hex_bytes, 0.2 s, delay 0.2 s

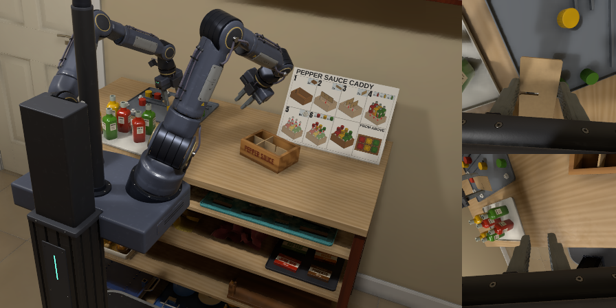R 86 700 1554, -47 80 37, 63 60 -50, 23. L -179 853 1874, 15 98 14, 69 -21 69, 53. Base. Camera 962, 4 50 86, 100 -7 0

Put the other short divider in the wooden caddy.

80C7EC80380F816818C995B091A7786DA720ABD9B5800800800
